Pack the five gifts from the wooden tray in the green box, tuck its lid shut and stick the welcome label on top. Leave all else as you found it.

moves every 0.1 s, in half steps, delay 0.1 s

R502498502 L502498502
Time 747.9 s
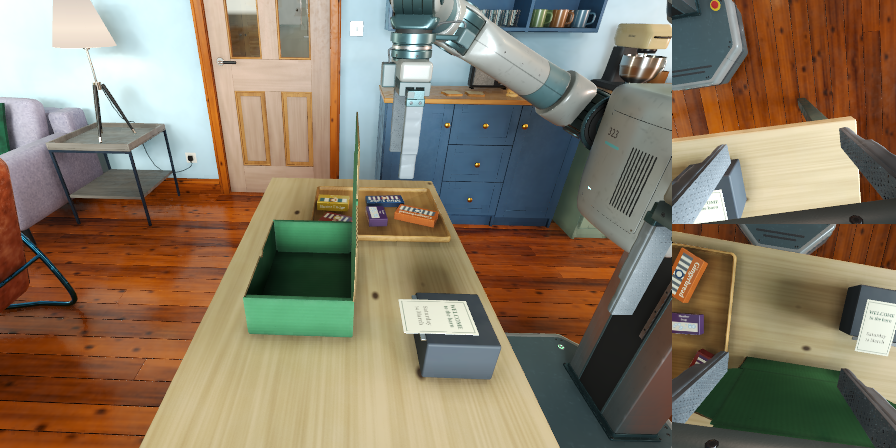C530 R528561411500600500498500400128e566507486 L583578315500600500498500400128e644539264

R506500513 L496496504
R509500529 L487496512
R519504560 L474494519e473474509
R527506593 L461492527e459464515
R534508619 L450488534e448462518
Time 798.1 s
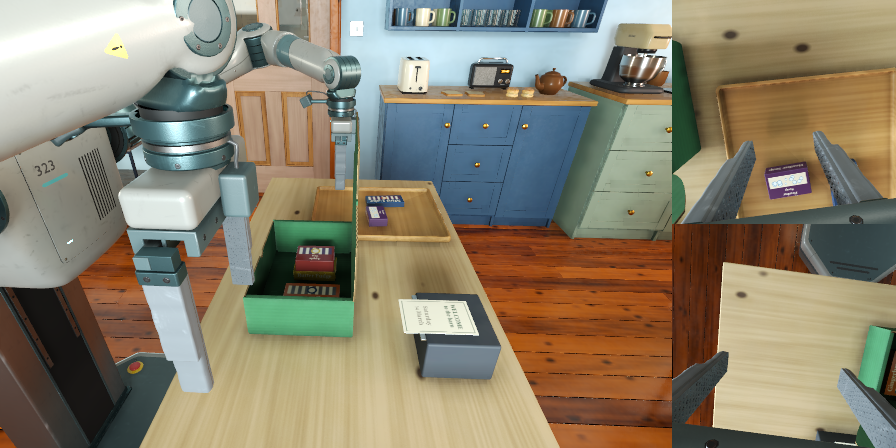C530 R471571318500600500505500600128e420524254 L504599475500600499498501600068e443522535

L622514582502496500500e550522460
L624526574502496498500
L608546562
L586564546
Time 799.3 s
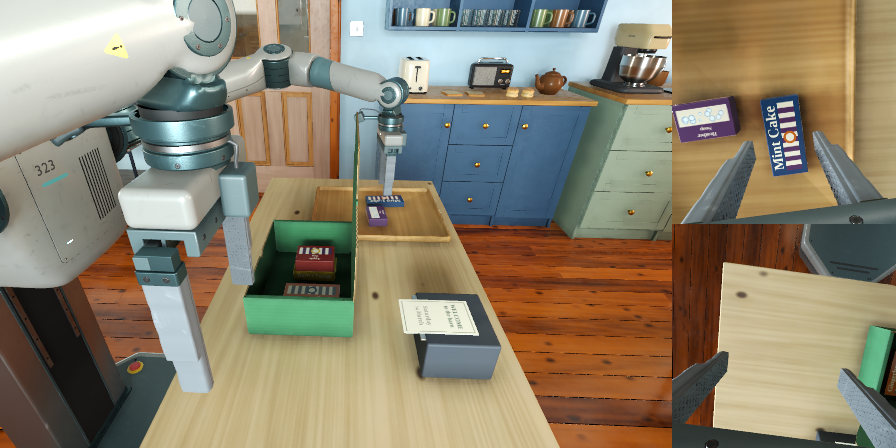C530 R471570318500600500505500600128e420524253 L535613496500600500494500600068e456534526

hold
hold
L498496498
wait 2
L498508498
L498520500500500500497
L498540500e507518495
L498550502500500500497e507520495
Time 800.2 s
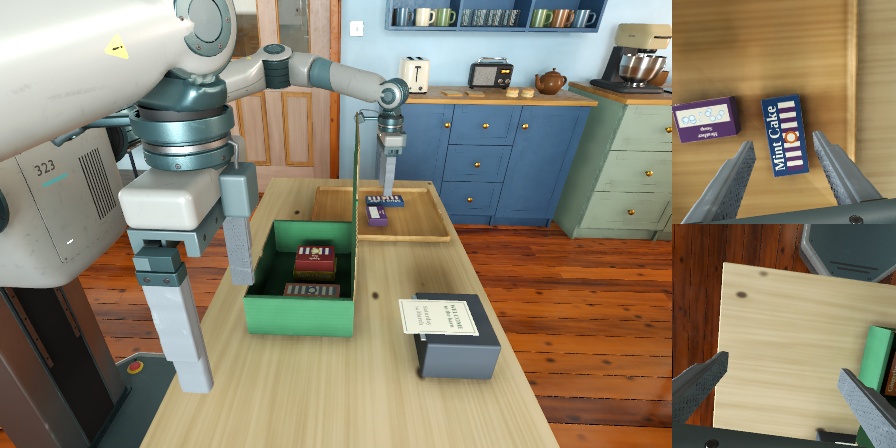C530 R471571318500600500505500600128e420524254 L535614496500600500494500600065e456534526

L498550500
L498538500500500500497
L498522498
hold
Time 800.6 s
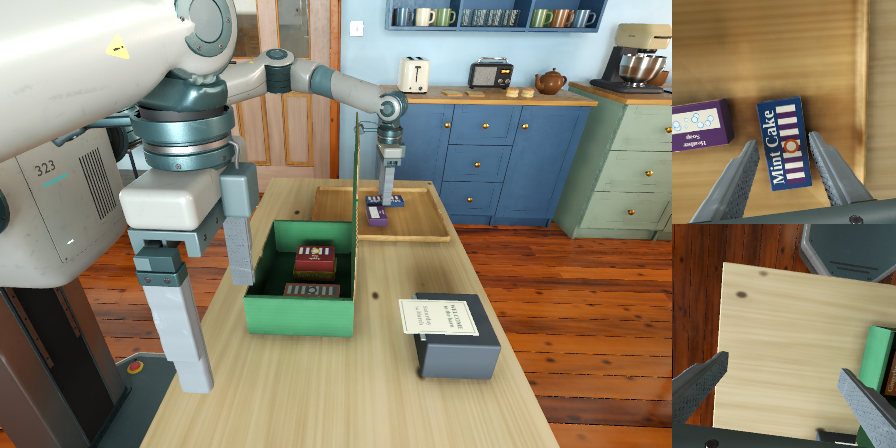C530 R471571318500600500505500600128e420524254 L535623496500600500494500600059e457537525

hold
L498498500500500498497
L498498500500500498496
L498498500500500500497
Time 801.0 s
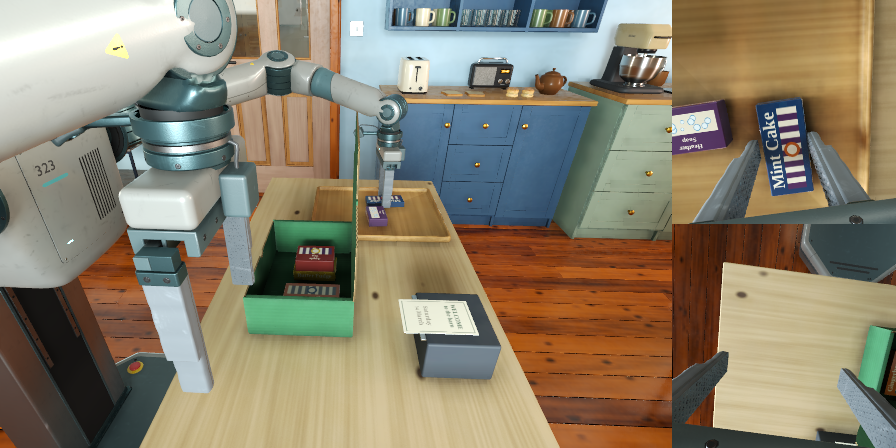C530 R471571318500600500505500600128e420524254 L535624496500600500494500600056e457538526

L498498500500500500500
L498498500500500500497
hold
L498496500500500500497
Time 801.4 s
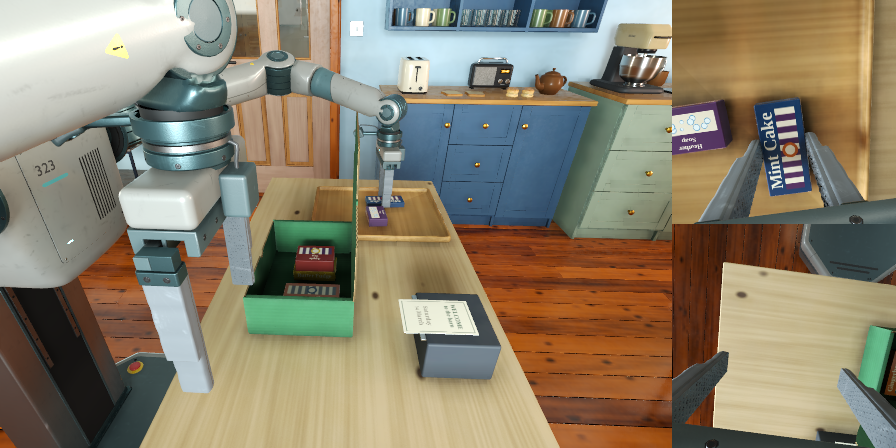C530 R471571318500600500505500600128e420524254 L535624496500600500494500600050e457538526

hold
hold
hold
L498480500
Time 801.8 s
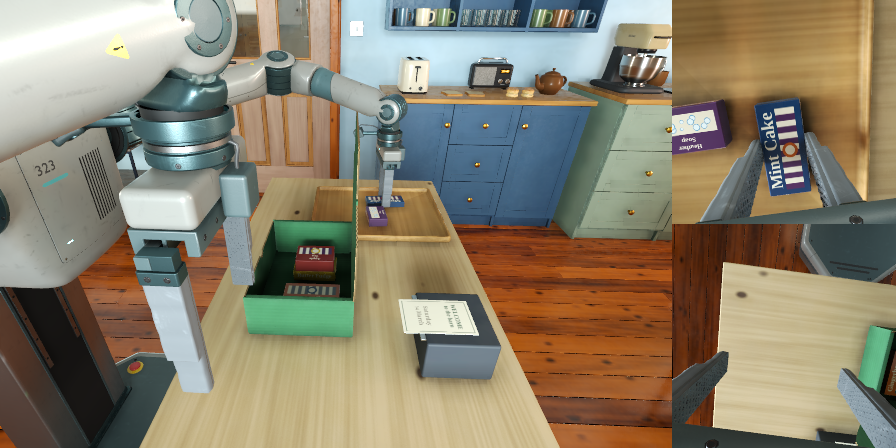C530 R471571318500600500505500600128e420524254 L535624496500600500494500600049e457538526

L498458498
L496422496
L487394493e490452497
L468380482e478440505
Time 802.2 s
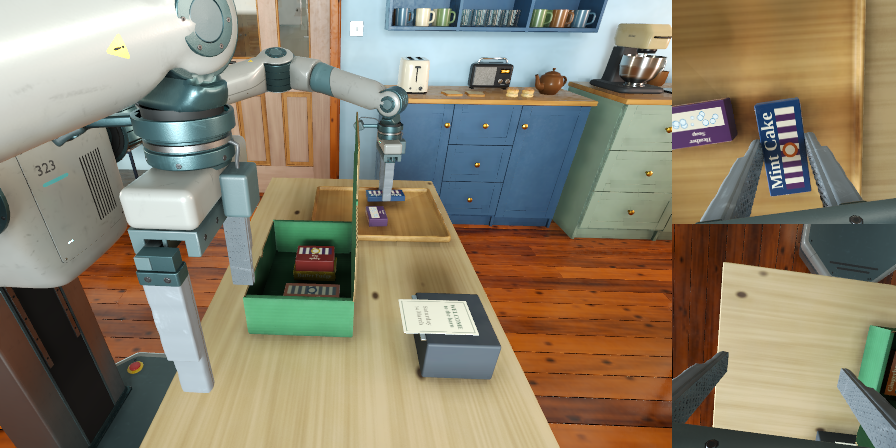C530 R471571318500600500505500600128e420524254 L535616496500600500494500600049e456536526

L444386466500502500500e467438514
L415416448e459450525
L396448436500504500500e455462531
L383478427e459474531
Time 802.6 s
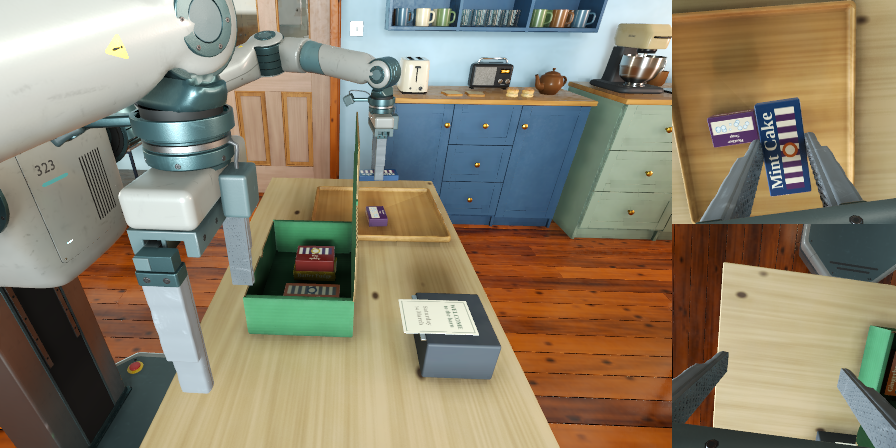C530 R471571318500600500505500600128e420524253 L526599490501600500495500600049e451526529

L378494424e463482529
L378500420500502502500e472486521
L381502415500504502500e481484510
L390502406e497482494
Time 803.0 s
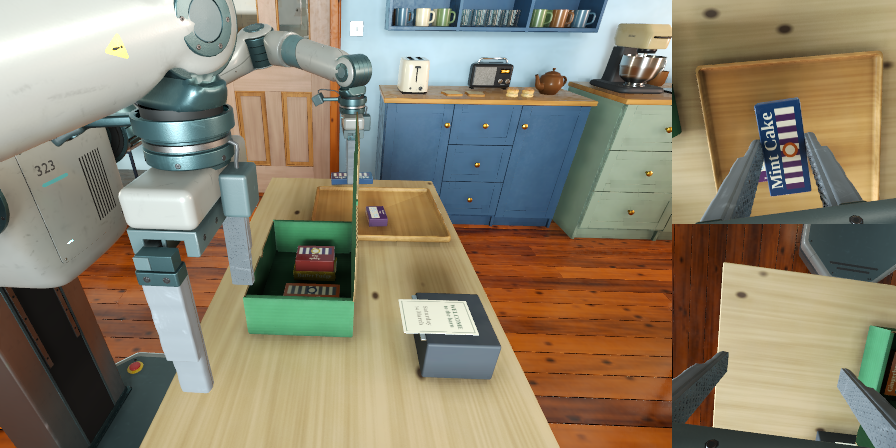C530 R471570318500600500505500600128e420524254 L507598478501600500497500600049e443522534

L401504395498504502500e511476477
L419502381
L434504371498504502500
L456502362
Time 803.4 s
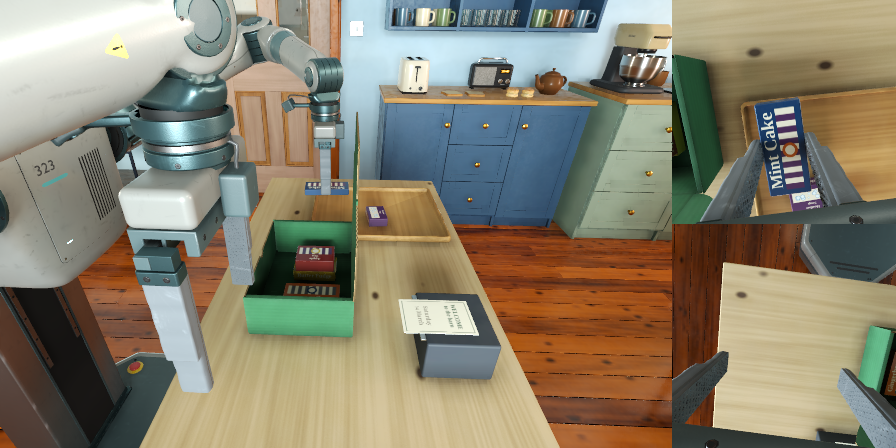C530 R471571318500600500505500600128e420524254 L491599461501600501499499600049e444518532

L473502358e570474397
L487502355498504500500e571474385
L493502356e568478377
L495502356498504500500e564484374
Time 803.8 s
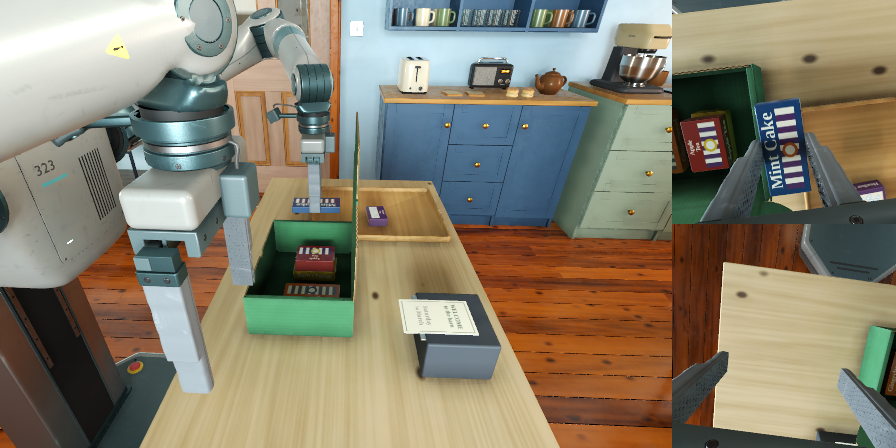C530 R471571318500600500505500600128e420524254 L487599438500600501500499600049e454513517

L497500357e559490370
L497500357498502500500e553494369
L497500357498502500500e547496368
L497500359498504500500e539500369
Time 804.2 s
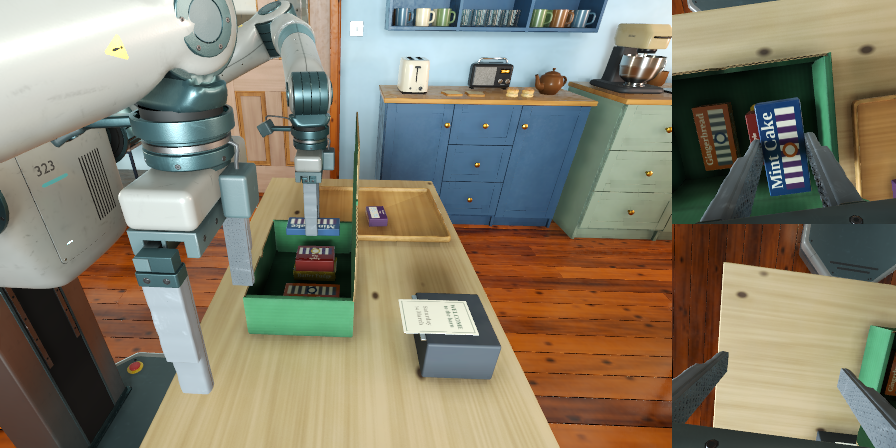C530 R471571318500600500505500600128e420524254 L487600414500600501502499600049e463510496

L498500367
L497500390
L499500420500502498500
L499498454
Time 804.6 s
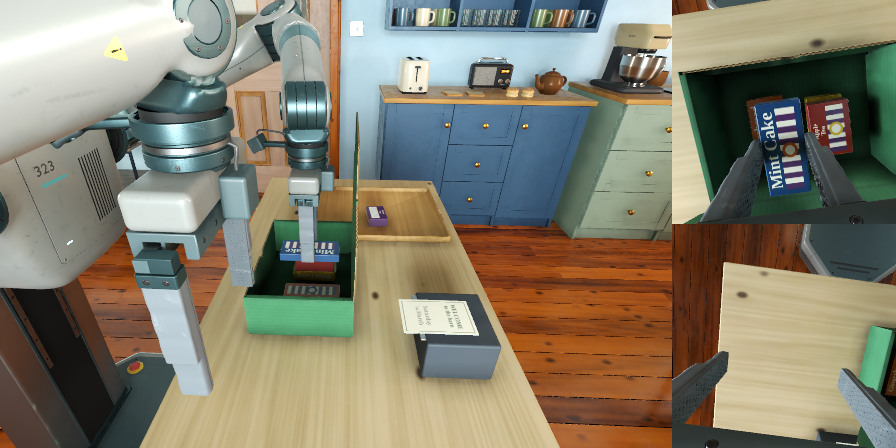C530 R471571318500600500505500600128e420524254 L487600393499600501503499600049e469510475

hold
hold
hold
L498498502498500500500
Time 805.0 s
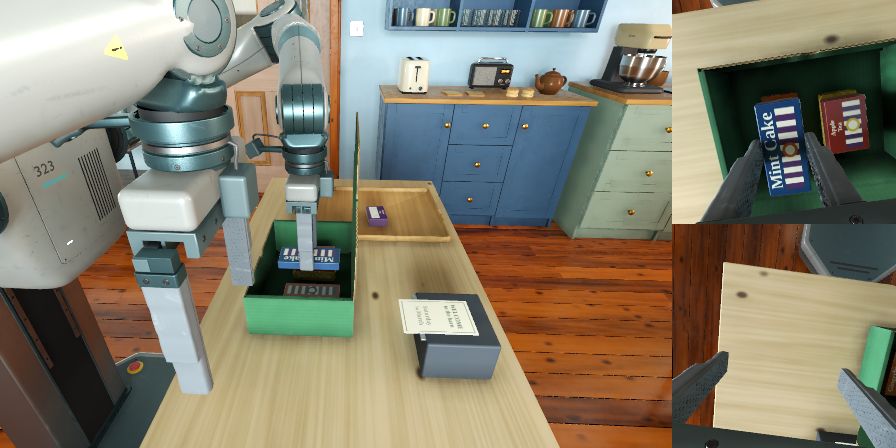C530 R471571318500600500505500600128e420524254 L487600389500600501504499600049e470510469

hold
L498506502
L498518502
L498542502
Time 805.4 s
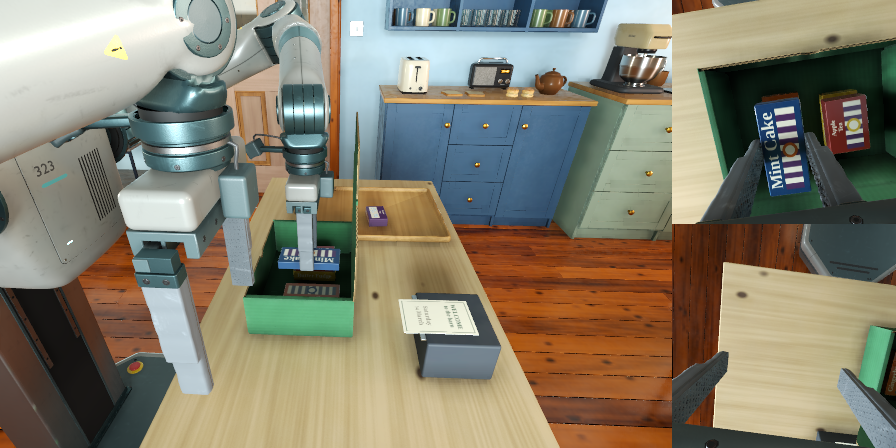C530 R471571318500600500505500600128e420524254 L487601389500600500504500600049e470511469

L498566502e517534488
L498578502
L498578502
L498564502
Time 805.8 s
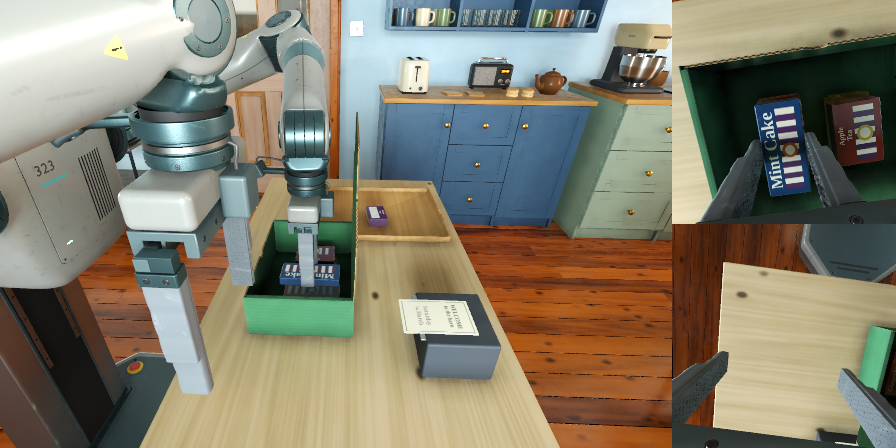C530 R471571318500600500505500600128e420524254 L487611389500600500504500600049e472515468

L498544500
L498524502
hold
L496502502500500500511
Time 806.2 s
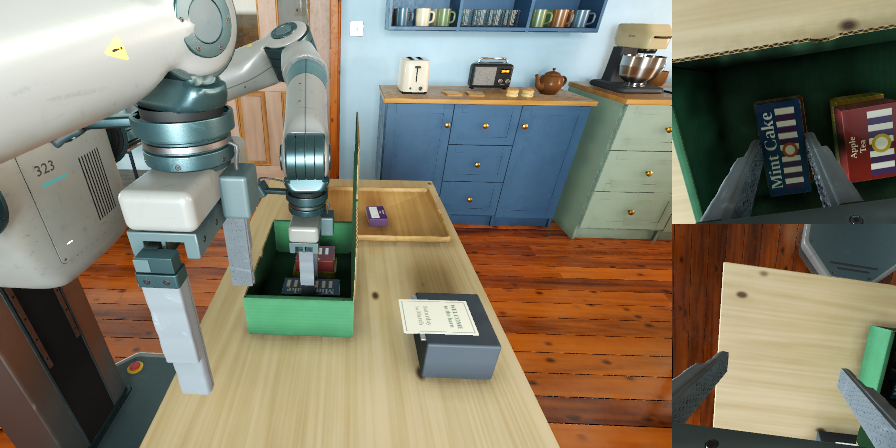C530 R471571318500600500505500600128e420524254 L487619389500600500504500600049e474520467

hold
hold
hold
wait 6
L498480502
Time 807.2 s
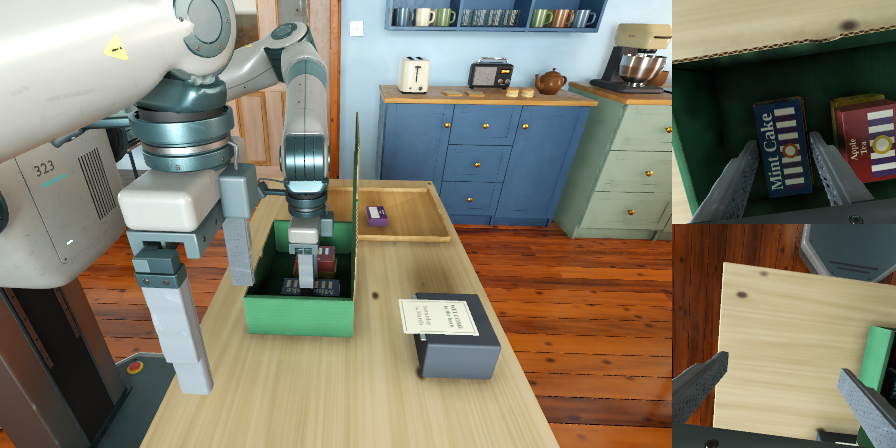C530 R471571318500600500505500600128e420524254 L487619389500600500504500600060e474520467

L498458504
L498422504e483458510
L499398510e476446517
L502396538500502498500
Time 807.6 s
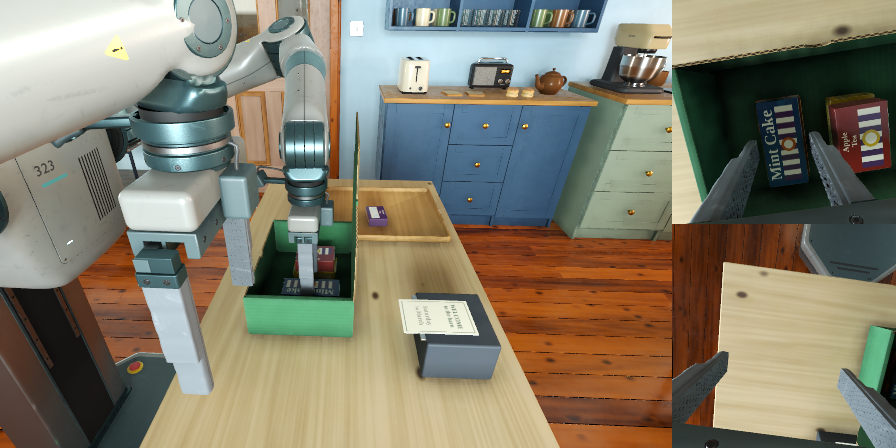C530 R471571318500600500505500600128e420524254 L487612390500600500504500600060e473517468

L505414576500504500500
L509448612500506500500
L510474634500508500500e472498620
L511492642500508500500e468508625
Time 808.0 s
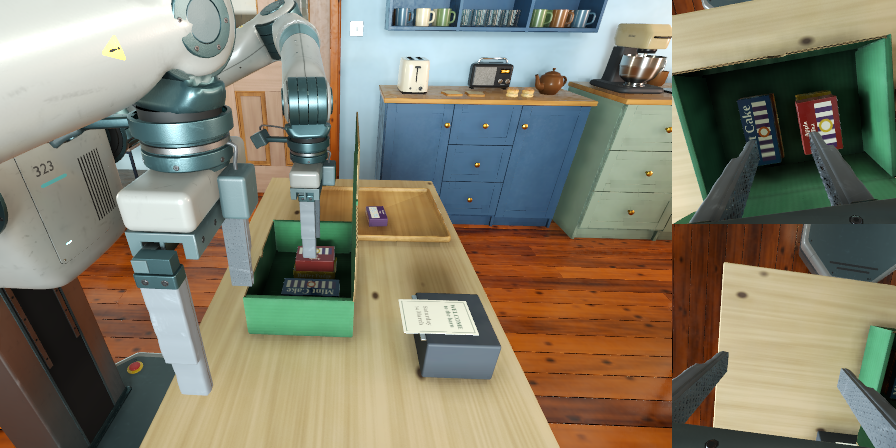C530 R471571318500600500505500600128e420524254 L488599401500600500506500600060e468510479

L511496644500508500500e462512623
L511498644e460520620
L511500644502506500506e454524620
L511500644502506500500e451526615
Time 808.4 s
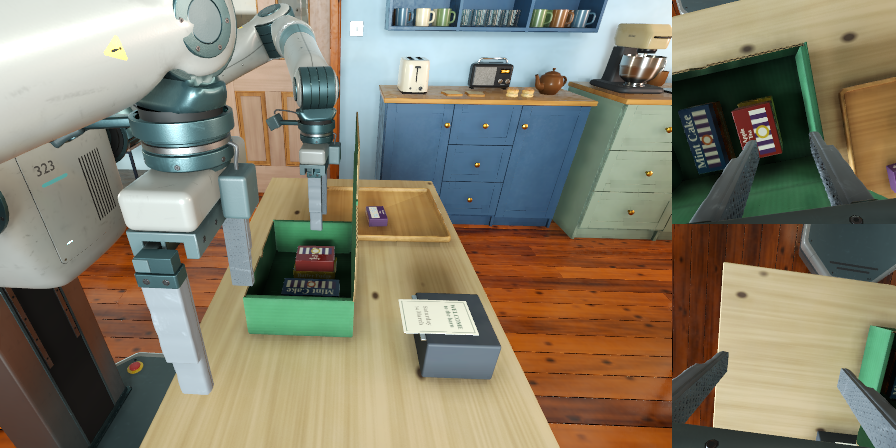C530 R471571318500600500505500600128e420524253 L491598427501600499511501599060e460512505

L511500646502508500500e446528609
L513498645502510500500e442528604
L517498643502514502500e441532598
L528498638500528500500e447536583
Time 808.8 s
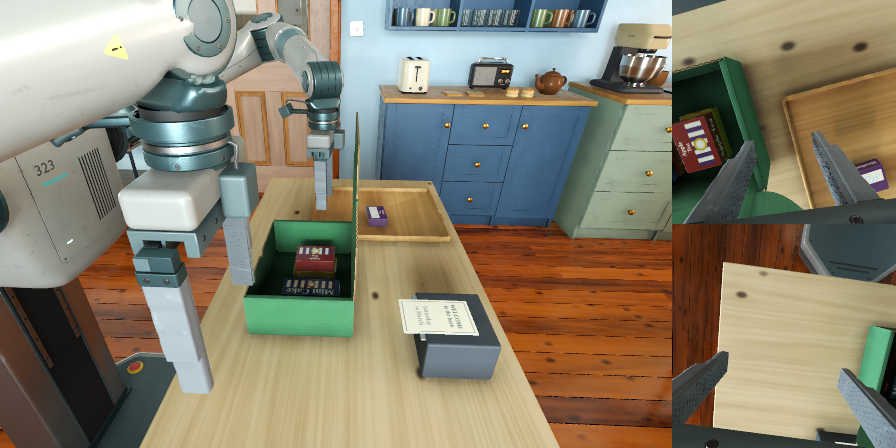C530 R471571318500600500505500600128e420524253 L493598448501600500515500599066e453515520

L541500628502544500500
L557500604502562500500
L563500575502576500500
L570500546502584500500
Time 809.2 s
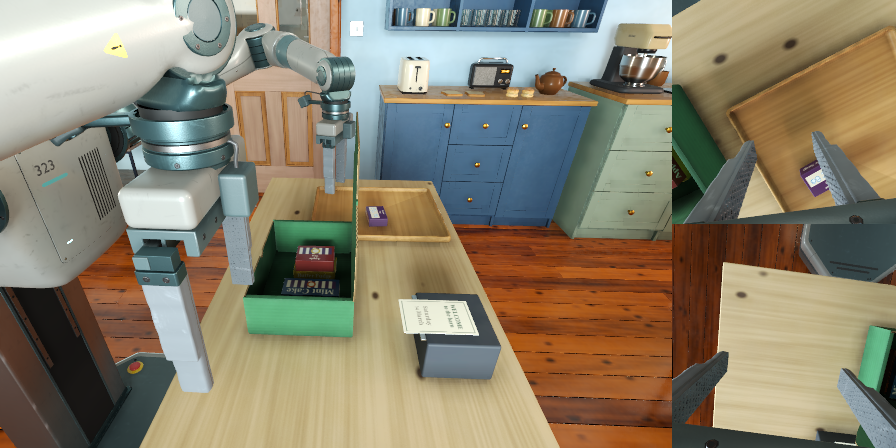C530 R471570318500600500505500600128e420524253 L500598468500600500540500592066e445521532

L569500524502586500500e530520478
L570500510502586500500e536514468
L568504500502586498500e540512461
L570512496500586498500e542518461
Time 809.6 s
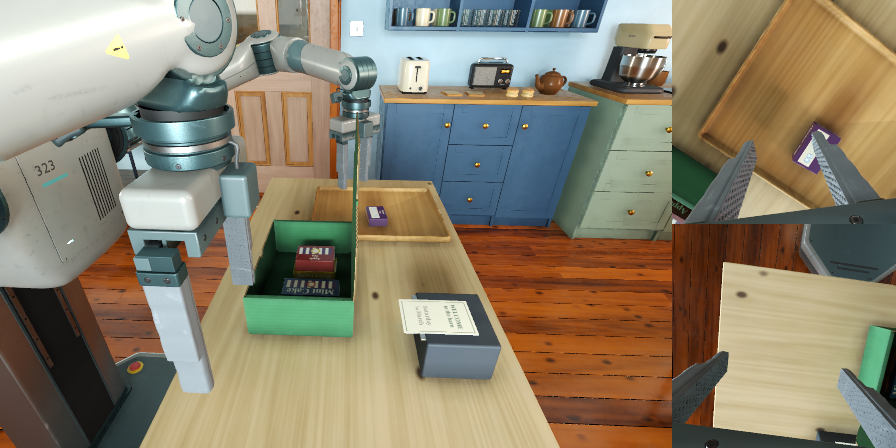C530 R471571318500600500505500600128e420524254 L513599472499600500581500558066e450526529

L568526496500586498500e545526458
L562546497500578498500
L552566498500568498500
L534566498500546498500
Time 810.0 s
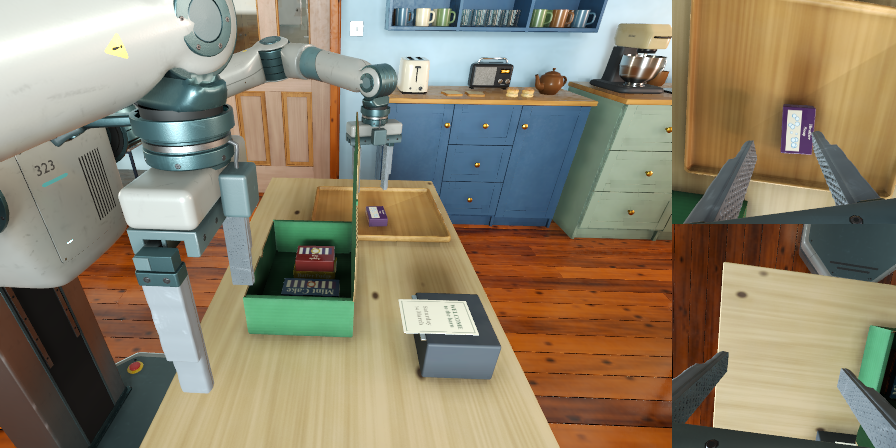C530 R471571318500600500505500600128e420524254 L523604471499600500598501521066e455529525

L520556500502526498500
L506532499
L500516500500504498500
hold
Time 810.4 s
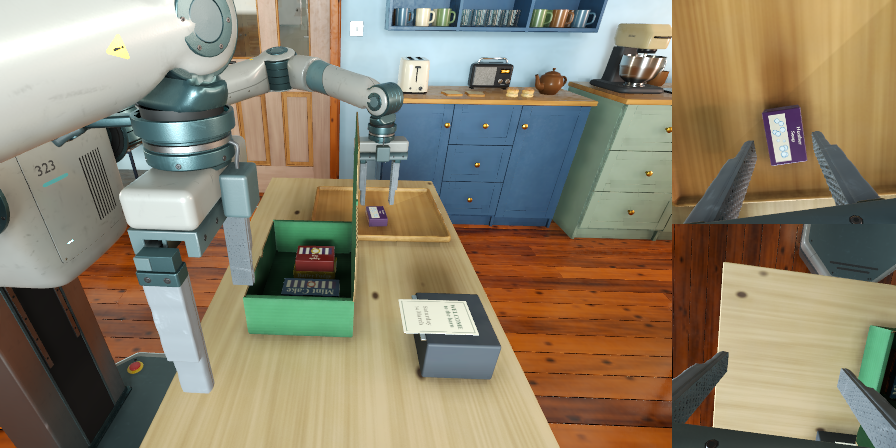C530 R471571318500600500505500600128e420524254 L527613471500600500600500505066e459535522

L498500500
L498498500500500500500
hold
L498504500
L498514502
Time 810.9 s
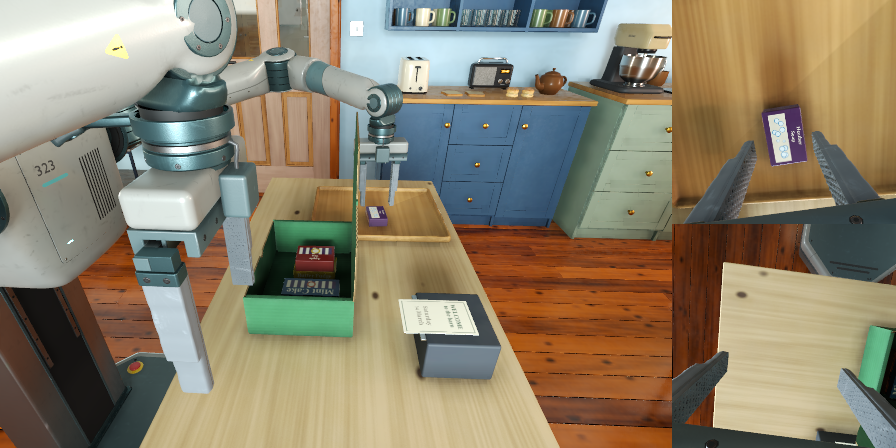C530 R471571318500600500505500600128e420524254 L527613471500600500600500505066e459535522

L498530502500498500497
L500544502500498500496e509518493
L500548502
L500544502500500500497
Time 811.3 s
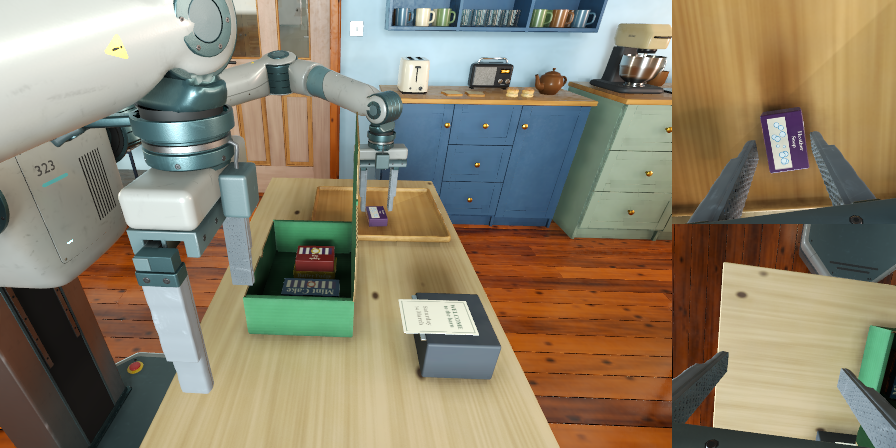C530 R471571318500600500505500600128e420524254 L527618471500600500600500505062e459537522

L498532502
hold
hold
hold
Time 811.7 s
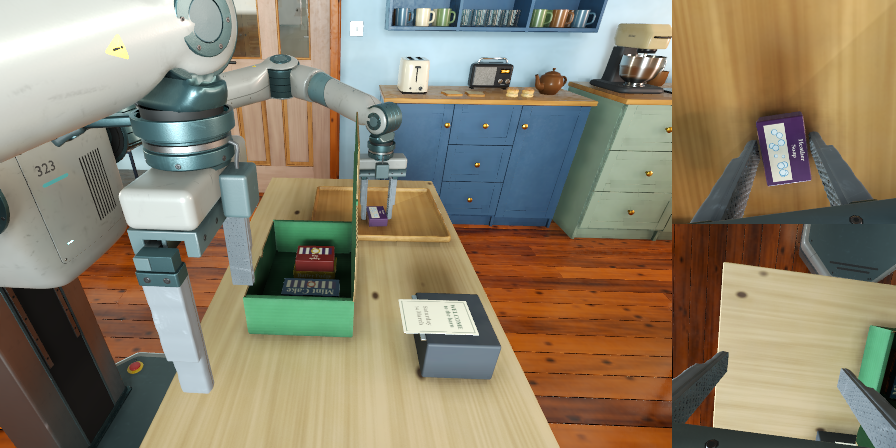C530 R471571318500600500505500600128e420524254 L527624472500600500600500505059e460540522

L498498498500500500497
L498498500500500500496
L498498500500500500497
L498498500
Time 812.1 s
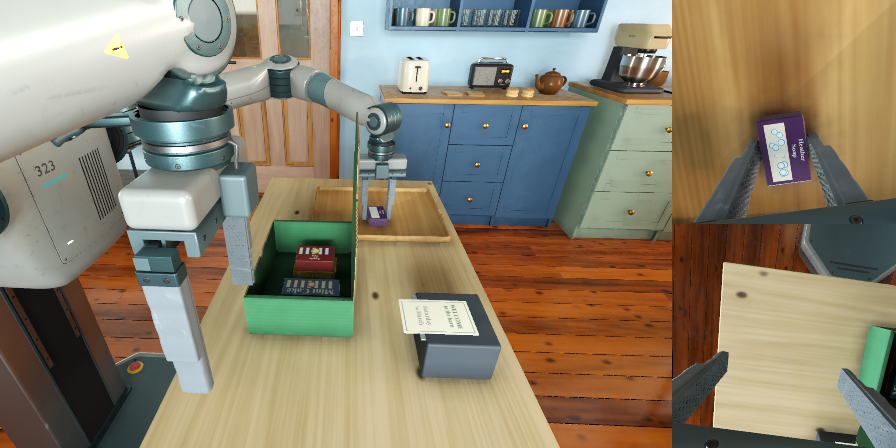C530 R471571318500600500505500600128e420524254 L527624471500600500600500505053e460540522

L498498500500500500497
hold
L498498500500500500497
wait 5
L498498498
hold
hold
L498480500
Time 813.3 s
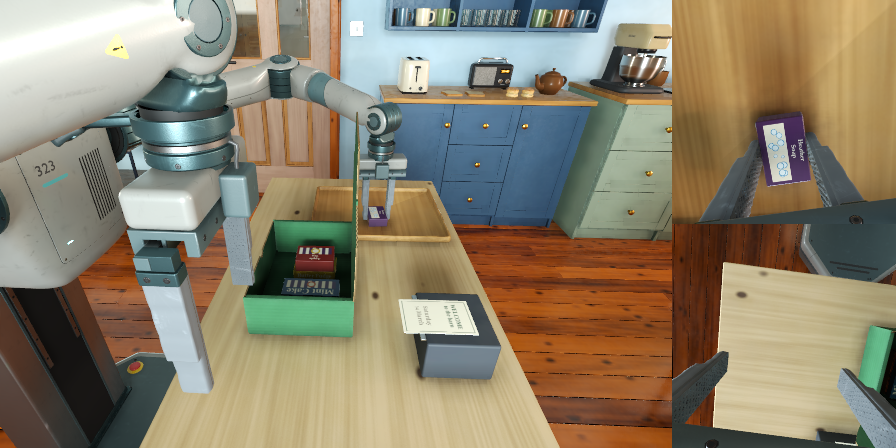C530 R471571318500600500505500600128e420524254 L527624471500600500600500505050e460540522

L498458500
L496420500500496500500
L488392499500488500500e488448499
L470384502500466500500e479438507
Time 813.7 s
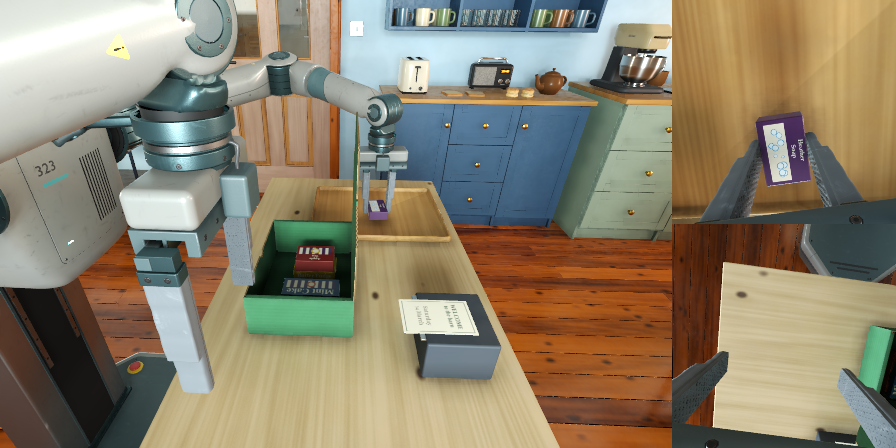C530 R471571318500600500505500600128e420524254 L527616471500600500600500506050e459538522

L450392502500444500500
L436422504500426500500
L428450502500418500500
L428474502500414500500
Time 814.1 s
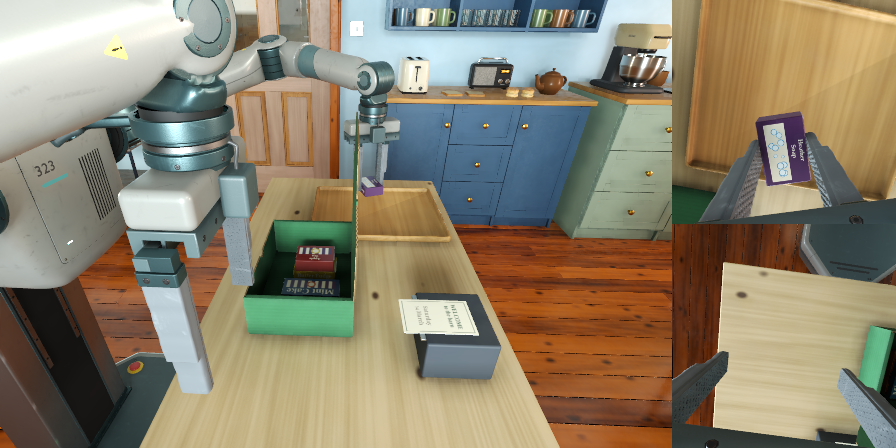C530 R471571318500600500505500600128e420524254 L518599472500600500591500542050e453527527

L426488501500412500500e465480530
L425496495500412500500e469482526
L423500483500412500500e474482519
L423502461498414502500e487482506
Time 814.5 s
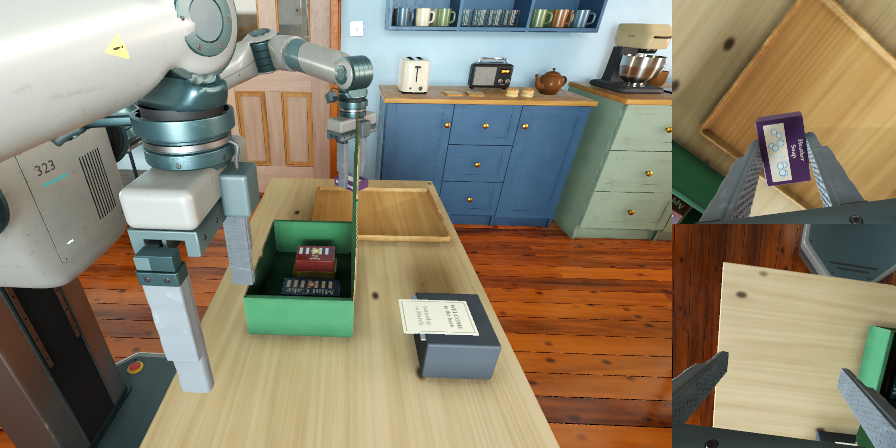C530 R471570318500600500505500600128e420524254 L507598471501600500565499576050e448524531

L426502438498416502500e501476488
L437500407498430502500e522468461
L448502383500446500500e543466435
L462500366500464500500e556466413
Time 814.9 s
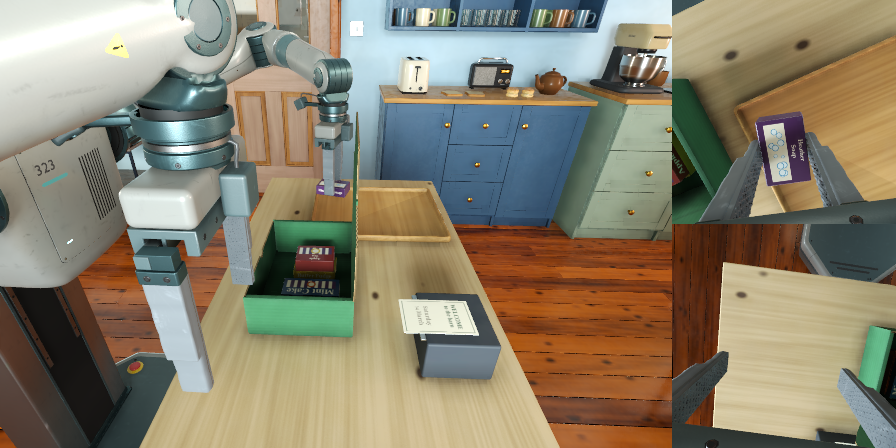C530 R471571318500600500505500600128e420524254 L495599458500600500522500597050e448519528

L473500358500478500500e564470398
L481500355498488500500e565474390
L483500355498492500500e563478384
L483500355498494500500e558482380
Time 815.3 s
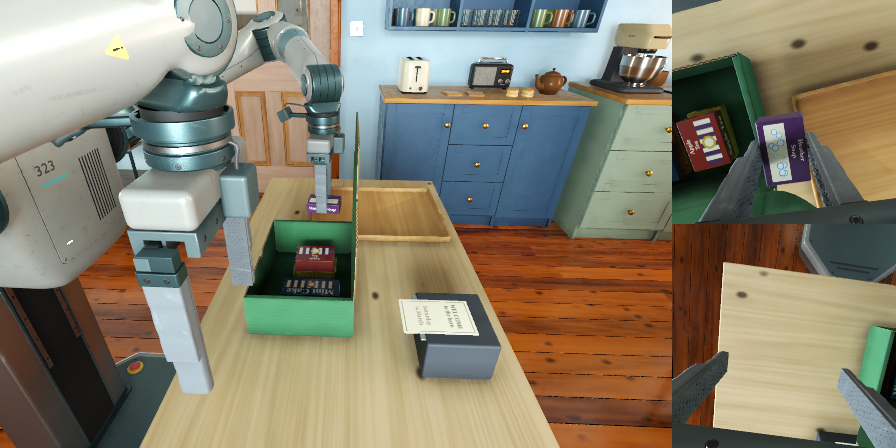C530 R471571318500600500505500600128e420524254 L492599438500600501512499599050e456515516

L483500357498494500500e554486375
L485500357498494500500e547488372
L485502357498492500500
L485500359498492500500
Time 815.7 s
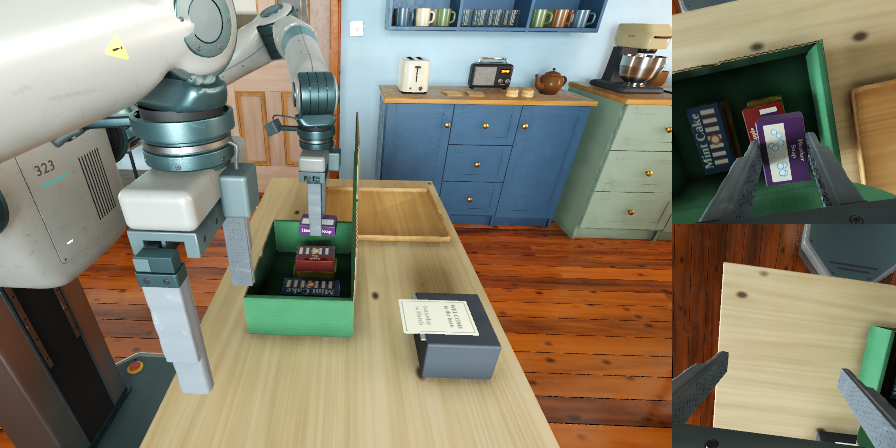C530 R471571318500600500505500600128e420524254 L489600411500600501508499600050e466511490

L484500365
L487500391500494500500
L488500419e513500420
L493500455
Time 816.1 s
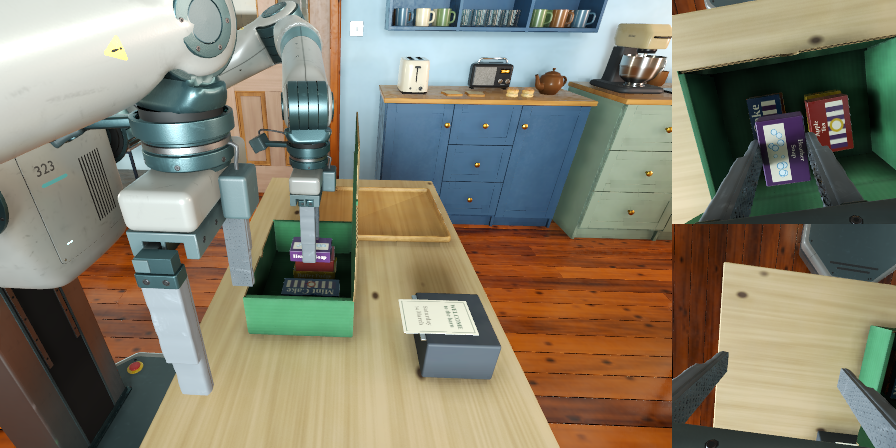C530 R471571318500600500505500600128e420524254 L487600393499600501505499600050e469511475

hold
L498498496498500498500
hold
hold
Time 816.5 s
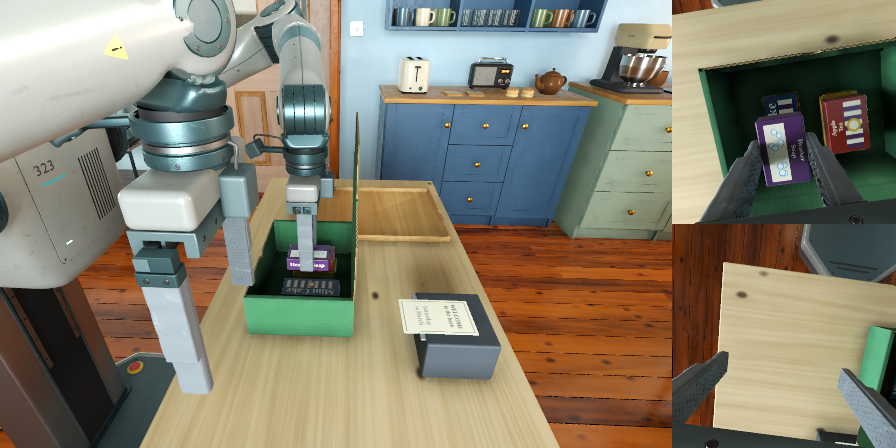C530 R471571318500600500505500600128e420524254 L487600389500600501504499600050e470510469

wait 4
L498498504
hold
hold
hold
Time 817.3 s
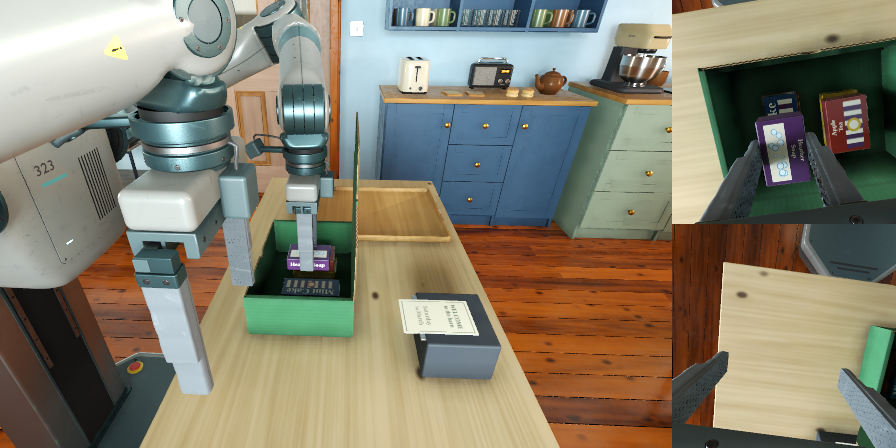C530 R471571318500600500505500600128e420524254 L487600389500600500504500600050e470510469

L498516502
L498536502
L498564502
L498578500
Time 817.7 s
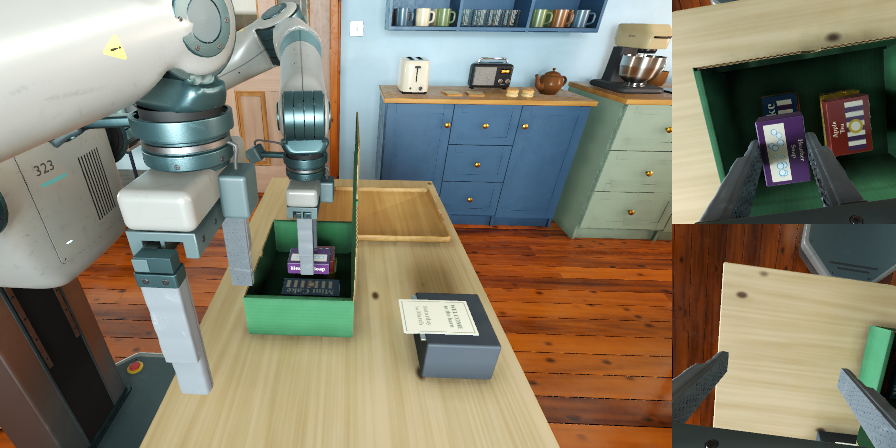C530 R471571318500600500505500600128e420524254 L487604389500600500504500600050e470511469

L498568500
L498546500e511526491
L498520502e503510494
L498506502500500500510
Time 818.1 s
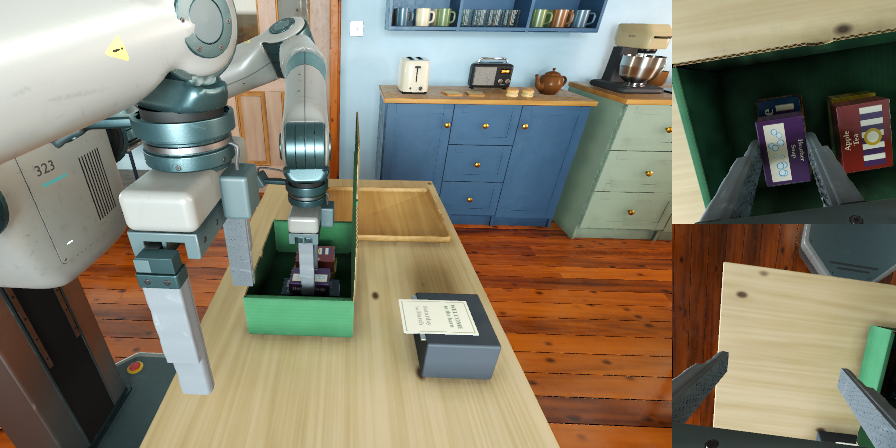C530 R471571318500600500505500600128e420524254 L487615389500600500504500600050e473518468

hold
L498500502
hold
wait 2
L498482502
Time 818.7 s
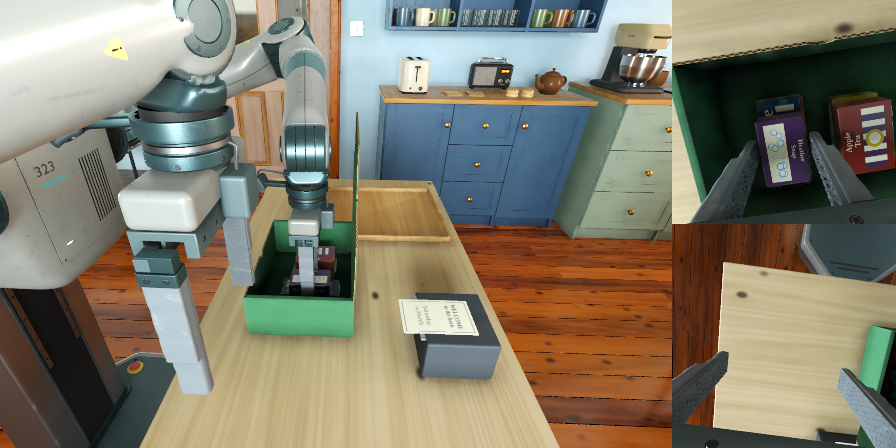C530 R471571318500600500505500600128e420524254 L487615389500600501504499600060e473518467

L498464502
L498436500
L498420500
L498420500
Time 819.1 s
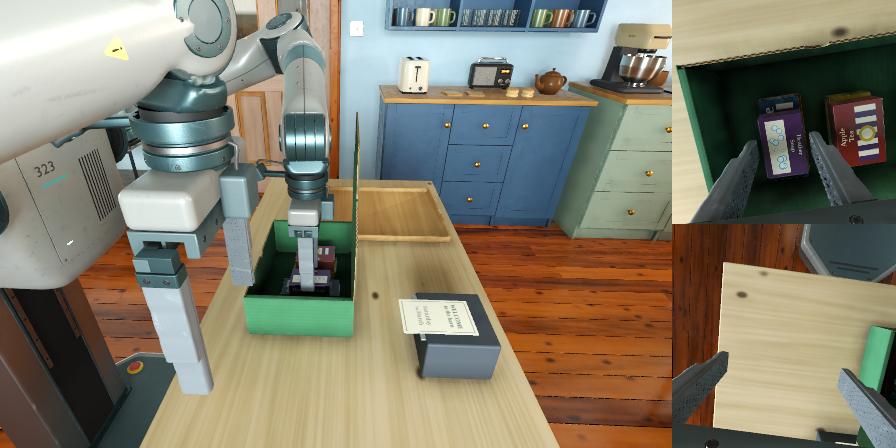C530 R471571318500600500505500600128e420524254 L487609389500600501504499600060e472516468

L498434500
L498460500e492480497
hold
hold
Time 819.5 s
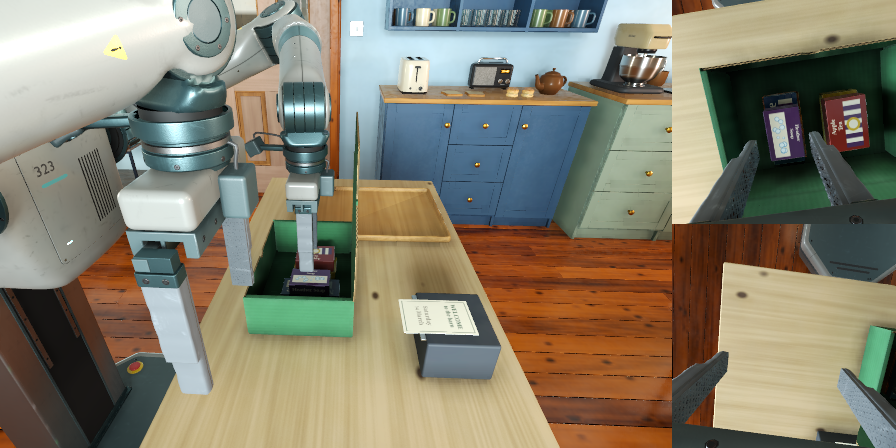C530 R471571318500600500505500600128e420524254 L487599389500600501504500600060e470511469

hold
B499500500
B492501500
B478502501
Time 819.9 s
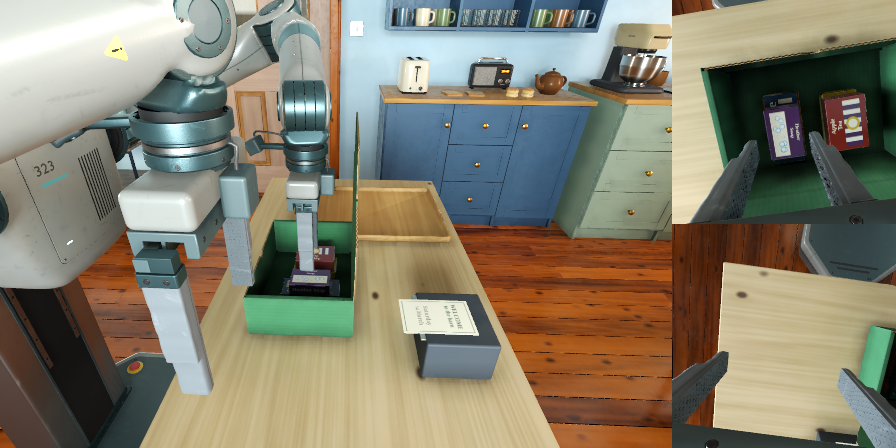C530 R471571318500600500505500600128e420524254 L487599389500600501504499600060e469509469

B462503501
B450504502
L490492503 B442505502
B438505502
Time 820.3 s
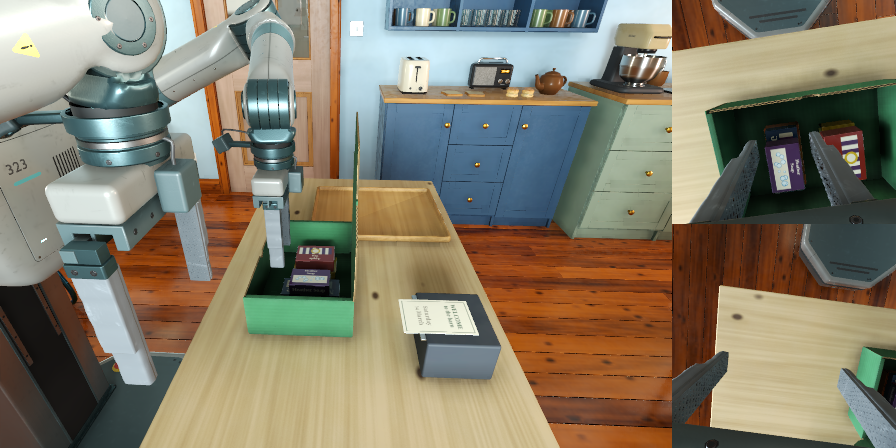C530 R455570320500600500505500600128e407524255 L470599391500600501504499600060e456509471

B441505502
B448505502
B460504501
B474502501
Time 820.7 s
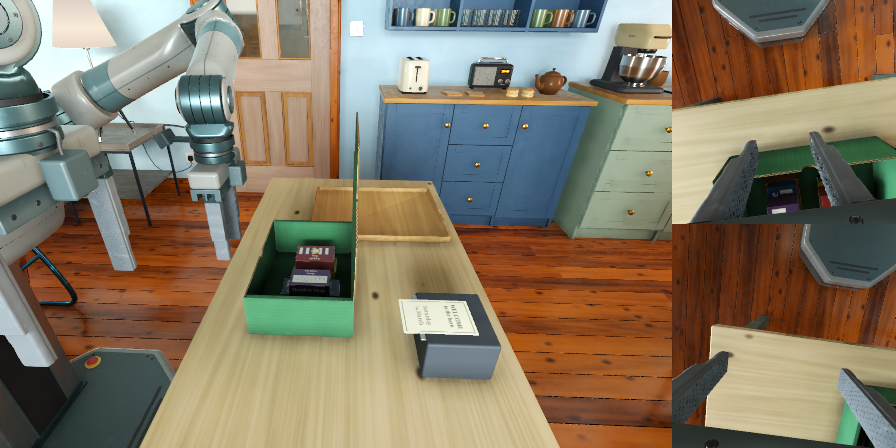C530 R430570325500600500504500600128e380524260 L445599396500600501503499600060e428510476

hold
hold
hold
hold
